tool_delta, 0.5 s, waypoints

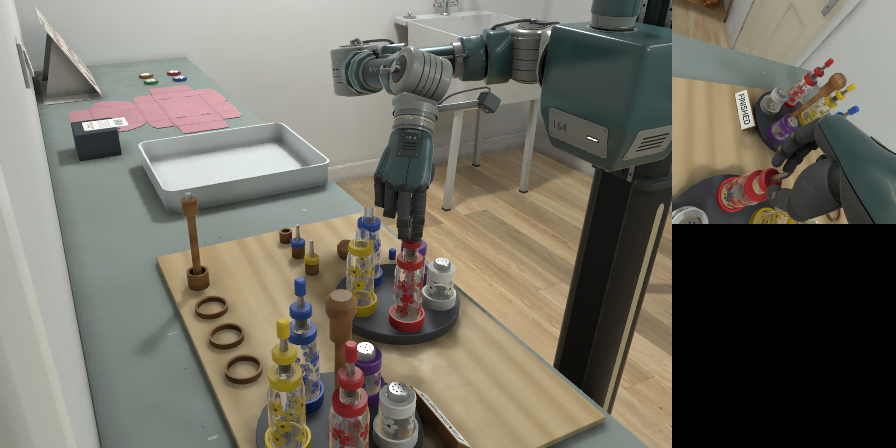R 114 420 787, 0 100 0, -25 1 -97, 18, tips 15 30 125, 24 63 125, 6 63 125, -10 41 65, -22 39 59. Base. Camera 621, 0 47 88, 100 0 0

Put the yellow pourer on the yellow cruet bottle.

R474482462500500500527t500486500i500514500m500514500r500499500l501500501 B500500500
